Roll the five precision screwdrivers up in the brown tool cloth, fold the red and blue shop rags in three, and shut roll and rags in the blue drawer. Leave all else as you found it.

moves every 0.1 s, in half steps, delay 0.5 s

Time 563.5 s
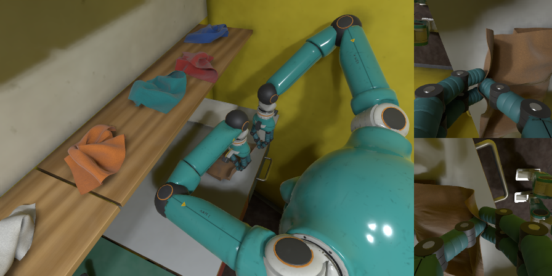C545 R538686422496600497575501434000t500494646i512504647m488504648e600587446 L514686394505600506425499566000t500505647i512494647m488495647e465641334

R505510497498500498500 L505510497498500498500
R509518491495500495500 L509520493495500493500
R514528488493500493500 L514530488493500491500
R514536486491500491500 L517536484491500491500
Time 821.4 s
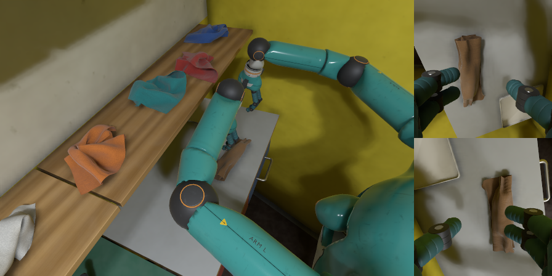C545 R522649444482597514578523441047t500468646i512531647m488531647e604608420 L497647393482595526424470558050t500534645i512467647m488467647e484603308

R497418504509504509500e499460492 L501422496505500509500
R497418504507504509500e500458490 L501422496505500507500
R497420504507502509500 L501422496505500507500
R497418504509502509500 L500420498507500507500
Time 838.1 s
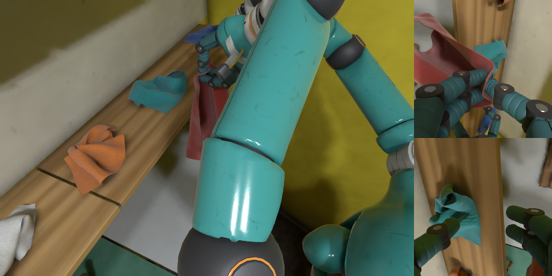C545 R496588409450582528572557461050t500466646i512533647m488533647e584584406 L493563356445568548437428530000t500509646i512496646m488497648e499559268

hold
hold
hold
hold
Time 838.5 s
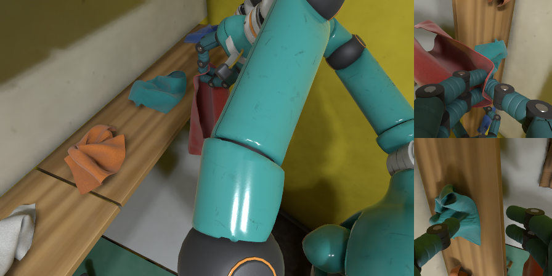C545 R496588409450582528572557461050t500466646i512533647m488533647e584584406 L493563356445568548437428530000t500509646i512496646m488497648e499559268

hold
hold
hold
hold
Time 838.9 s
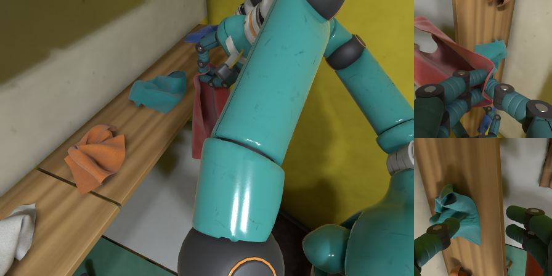C545 R496588409450582528572557461050t500466646i512533647m488533647e584584406 L493563356445568548437428530000t500509646i512496646m488497648e499559268

hold
hold
hold
hold
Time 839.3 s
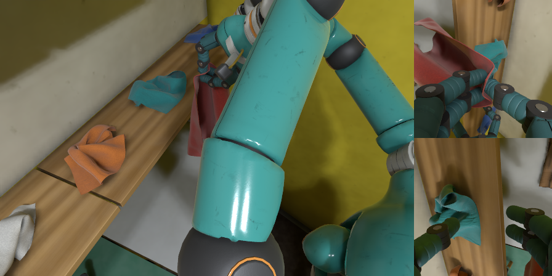C545 R496588409450582528572557461050t500466646i512533647m488533647e584584406 L493563356445568548437428530000t500509646i512496646m488497648e499559268

hold
hold
hold
hold
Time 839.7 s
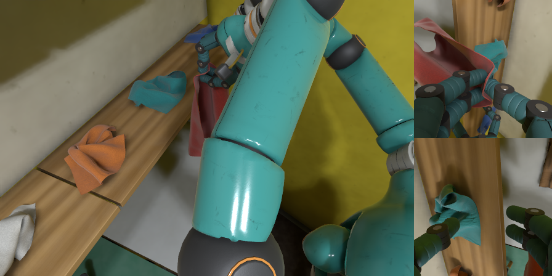C545 R496588409450582528572557461050t500466646i512533647m488533647e584584406 L493563356445568548437428530000t500509646i512496646m488497648e499559268

hold
hold
hold
hold
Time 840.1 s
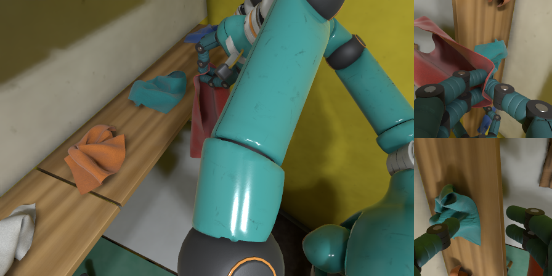C545 R496588409450582528572557461050t500466646i512533647m488533647e584584406 L493563356445568548437428530000t500509646i512496646m488497648e499559268

hold
hold
hold
hold
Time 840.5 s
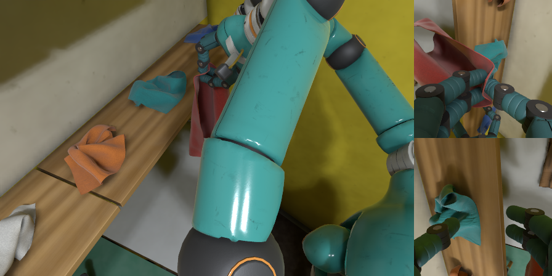C545 R496588409450582528572557461050t500466646i512533647m488533647e584584406 L493563356445568548437428530000t500509646i512496646m488497648e499559268

hold
hold
hold
hold
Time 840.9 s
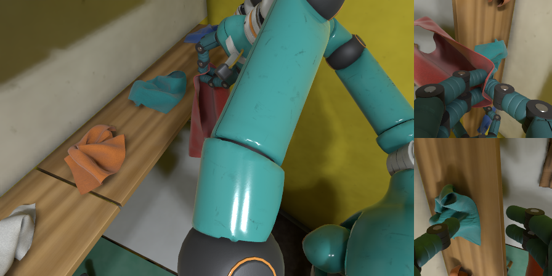C545 R496588409450582528572557461050t500466646i512533647m488533647e584584406 L493563356445568548437428530000t500509646i512496646m488497648e499559268

hold
hold
hold
hold
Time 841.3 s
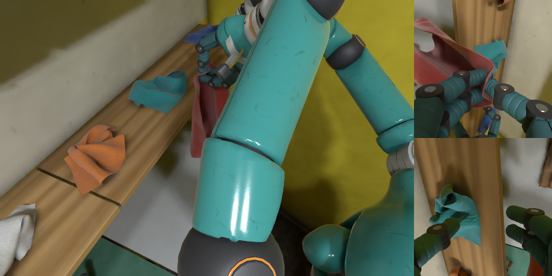C545 R496588409450582528572557461050t500466646i512533647m488533647e584584406 L493563356445568548437428530000t500509646i512496646m488497648e499559268

hold
hold
hold
hold
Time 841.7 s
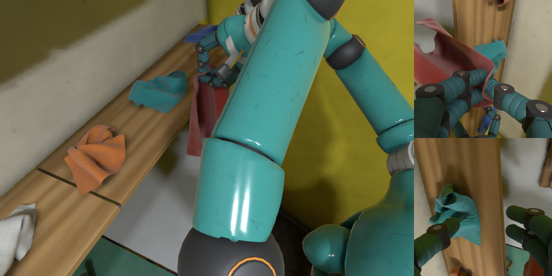C545 R496588409450582528572557461050t500466646i512533647m488533647e584584406 L493563356445568548437428530000t500509646i512496646m488497648e499559268

hold
hold
hold
hold
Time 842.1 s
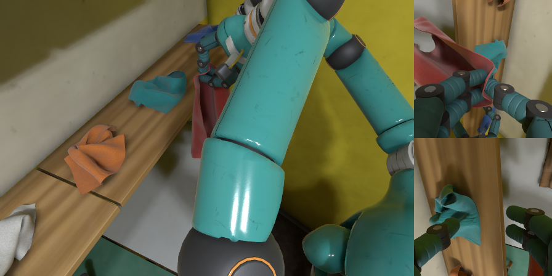C545 R496588409450582528572557461050t500466646i512533647m488533647e584584406 L493563356445568548437428530000t500509646i512496646m488497648e499559268

hold
hold
hold
hold
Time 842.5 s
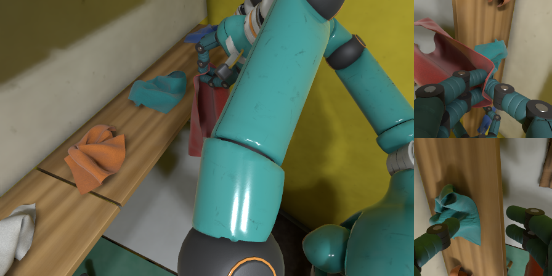C545 R496588409450582528572557461050t500466646i512533647m488533647e584584406 L493563356445568548437428530000t500509646i512496646m488497648e499559268

hold
hold
hold
hold
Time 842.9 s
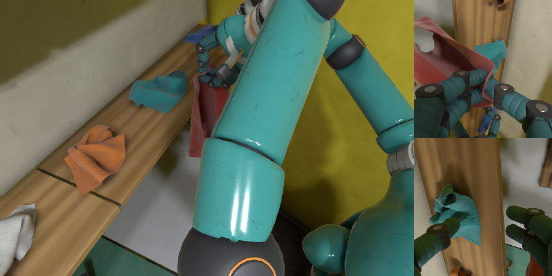C545 R496588409450582528572557461050t500466646i512533647m488533647e584584406 L493563356445568548437428530000t500509646i512496646m488497648e499559268

hold
hold
hold
hold
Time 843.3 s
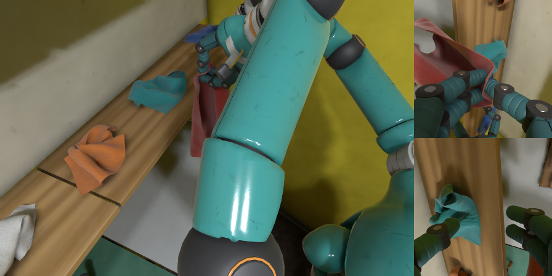C545 R496588409450582528572557461050t500466646i512533647m488533647e584584406 L493563356445568548437428530000t500509646i512496646m488497648e499559268

hold
hold
hold
hold
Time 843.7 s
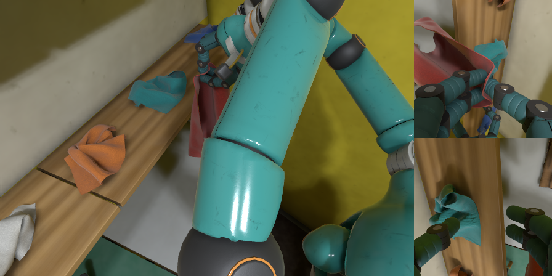C545 R496588409450582528572557461050t500466646i512533647m488533647e584584406 L493563356445568548437428530000t500509646i512496646m488497648e499559268

hold
hold
hold
hold
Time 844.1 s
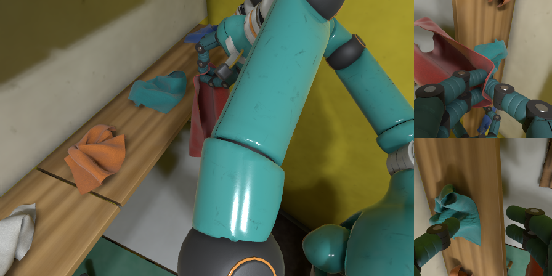C545 R496588409450582528572557461050t500466646i512533647m488533647e584584406 L493563356445568548437428530000t500509646i512496646m488497648e499559268

hold
hold
hold
hold
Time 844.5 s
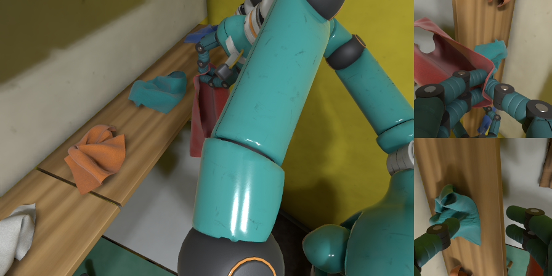C545 R496588409450582528572557461050t500466646i512533647m488533647e584584406 L493563356445568548437428530000t500509646i512496646m488497648e499559268

hold
hold
hold
hold
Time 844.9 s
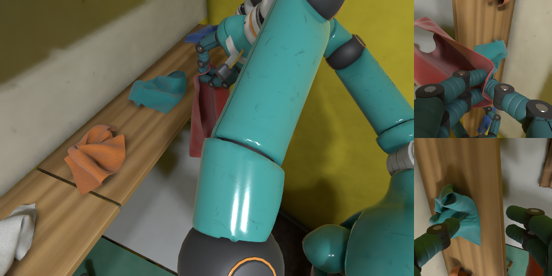C545 R496588409450582528572557461050t500466646i512533647m488533647e584584406 L493563356445568548437428530000t500509646i512496646m488497648e499559268

hold
R505512497498498502500t500501500i500499500m500499500 L499508496498500498500
R509526491497496506500t500506499i500496499m500495499 L495516491496498497500
R514542488497494508500t500502500i500498500m500498500 L490526486495498495500
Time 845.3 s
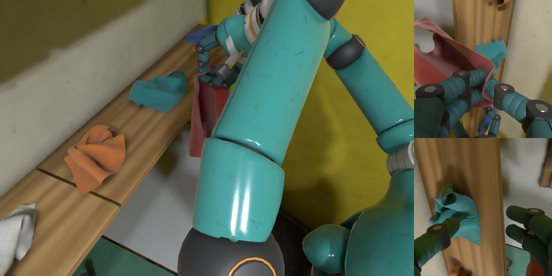C545 R496588409450582528572557461050t500466646i512533647m488533647e584584406 L493563356445568548437428530000t500509646i512496646m488497648e499559268

R517550484494492509500t500506499i500495500m500495499 L490532484493498493500
R517554482493490509500t500499500i500500501m500501500 L488534484491496493500
R519554483493490509500m500501500 L489534482491496493500e489504490
R519554483493492509500 L491534482491496493500e491498480
R519554483494492509500 L491534482493496493500e489502482
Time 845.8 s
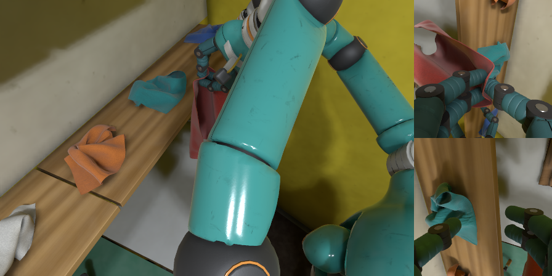C545 R497591408448581526571558461045t500469645i512531646m488530646e586586408 L492565355446570547436430531000t500509646i512496646m488497648e498560268

R517556482494490509500 L489536482491496493500e486510488
R515550482493490509500 L489534482491498493500
R511556480491490507500 L488536484491498493500
R508556477489488504500 L486536484493496493500
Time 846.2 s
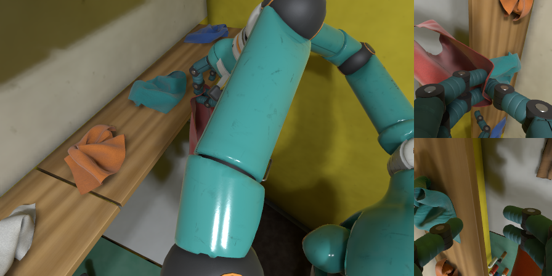C545 R501603404441578519570561463044t500469645i512530647m488530646e596593412 L490573351449575541431435533000t500509646i512496646m488497648e495562266

R506552477489488504500 L489534482493496493500e490504486
R504554476489488504500 L489536482491496493500e493498481
R504552476491488505500 L491532482491498493500e493500483
R504554476491488505500 L489534482491498493500
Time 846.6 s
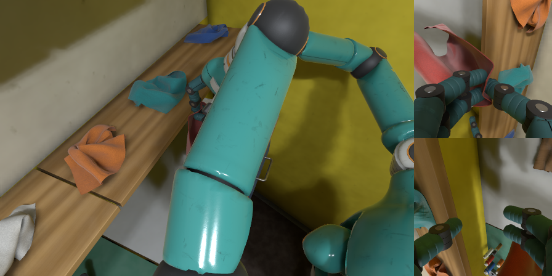C545 R504614400435575511568564465045t500469645i512530647m488530646e607599414 L488581347452580535427441535000t500509646i512496646m488497648e492563263

R504552476489490506500 L488534484493496493500
R504554476489490504500 L488536484493496493500
R505554479489488504500e518512499 L489536482491496493500
R506554477489488504500 L489534482491496493500
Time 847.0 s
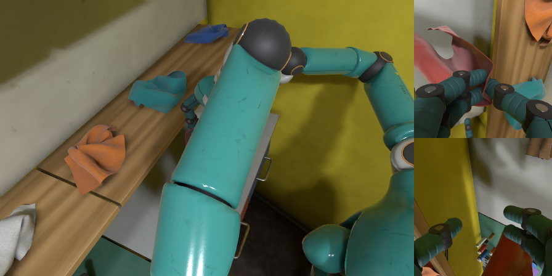C545 R505626395432573500569564466045t500469645i512530647m488530646e614603415 L486588343455585529423447536000t500509646i512497646m488497648e490565260

R504552476491488505500 L489534482491498493500
R504552476491488505500 L489534482493498493500
R503542482491492505500 L490528486495498495500
R502528488493494503500 L493518491494498497500
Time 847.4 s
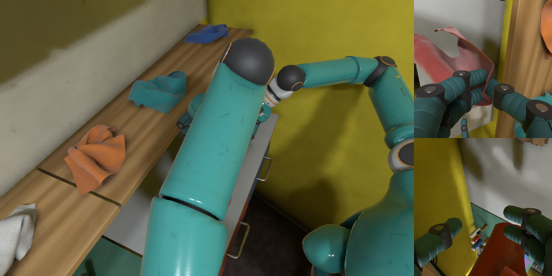C545 R506638389429570489569564467045t500469645i512530647m488530646e619607415 L484596339460588524420453538000t500509646i512497646m488497648e487567258

R501514494 L499508496
hold
hold
hold
